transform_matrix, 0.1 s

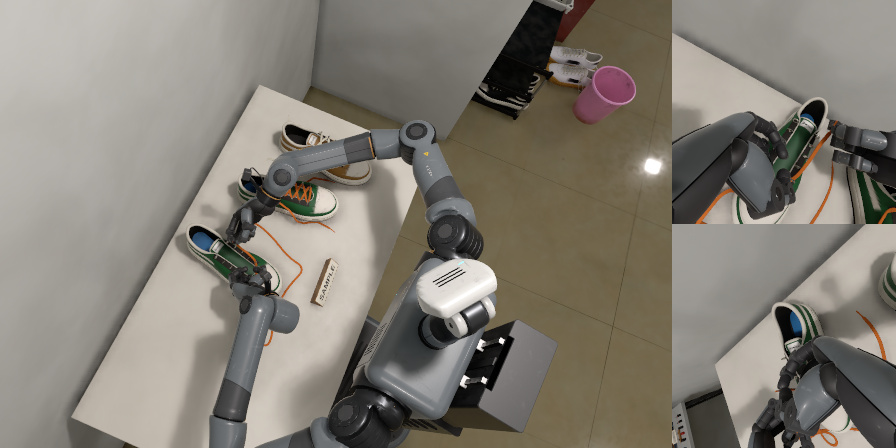R 538 -13 172, -25 96 -13, 53 2 -85, 0, tips 17 40 108, 24 51 109, 6 44 68, -13 41 61. L 478 8 124, 30 -75 -59, -70 -59 40, 4, tips 17 -32 107, 25 -60 109, 6 -44 74, -13 -40 67. Base. Camera 238 274 1452, 8 -35 -93, -86 -50 11
right matrix: 0.811 0.530 -0.247 0.538 0.280 0.018 0.960 -0.013 0.513 -0.848 -0.134 0.172; gripper: 0.000; thumb: 0.017 0.040 0.108; index: 0.024 0.051 0.109; middle: 0.006 0.044 0.068; ring: -0.013 0.041 0.061
left matrix: 0.652 -0.697 0.298 0.478 -0.292 -0.594 -0.750 0.008 0.700 0.402 -0.591 0.124; gripper: 0.004; thumb: 0.017 -0.032 0.107; index: 0.025 -0.060 0.109; middle: 0.006 -0.044 0.074; ring: -0.013 -0.040 0.067
base: 0.000 0.000 0.000

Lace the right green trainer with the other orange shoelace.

right matrix: 0.811 0.530 -0.247 0.538 0.279 0.019 0.960 -0.013 0.513 -0.848 -0.133 0.173; thumb: 0.018 0.043 0.106; index: 0.024 0.048 0.107
left matrix: 0.713 -0.576 0.401 0.486 -0.063 -0.621 -0.781 0.007 0.699 0.531 -0.479 0.130; index: 0.025 -0.061 0.109; middle: 0.006 -0.044 0.075
